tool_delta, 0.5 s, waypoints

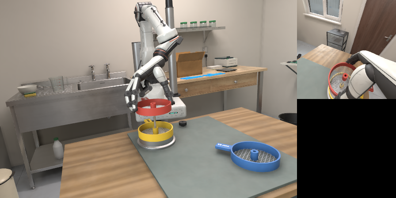R 0 216 759, 13 93 -35, -94 0 -33, 128, tips 21 -8 177, 34 142 178, 9 142 178, -15 61 79, -31 60 72. Base. Camera 379, -2 25 97, 100 8 0

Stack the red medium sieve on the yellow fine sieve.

R481499544500499500485t501530503i499481503m500487501r500500500l501500500 B500500500
